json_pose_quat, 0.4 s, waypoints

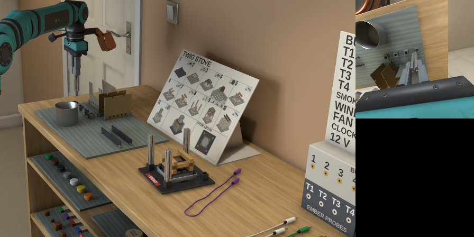R 755 274 154, 0 0 -100, 33 95 0, 16. Base. Camera -669 -1296 795, 74 56 -36, 62 -79 4
{"arm": {"position": [0.755, 0.274, 0.154], "rotation": [0.000, 0.165, 0.986, 0.000], "gripper": 0.016}, "base": [0.000, 0.000, 0.000]}

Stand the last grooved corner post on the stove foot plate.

{"arm": {"position": [0.725, 0.139, 0.219], "rotation": [0.001, 0.174, 0.985, 0.000], "gripper": 0.007}}
